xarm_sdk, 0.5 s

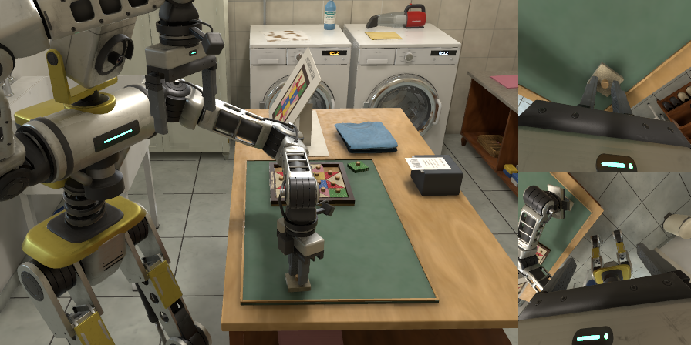R 340 -33 438, 0 0 -100, 0 -100 0, 110. L 469 140 36, 0 0 -100, 89 -45 0, 25. Base. Camera 876 -600 743, -50 72 -48, 83 56 -1
right.set_servo_cartesian([340.2, -32.9, 438.1, -179.9, 0.0, -0.1])
right.set_gripper_position(850)
left.set_servo_cartesian([468.6, 140.1, 35.7, -179.7, 0.0, 63.2])
left.set_gripper_position(196)
base.move(0.0, 0.0, 0.0)

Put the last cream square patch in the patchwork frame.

right.set_servo_cartesian([340.0, -33.0, 438.2, -179.9, 0.0, -0.1])
left.set_servo_cartesian([468.9, 140.1, 34.1, -179.7, 0.0, 63.2])
left.set_gripper_position(3)
base.move(-0.2, 0.0, 0.0)
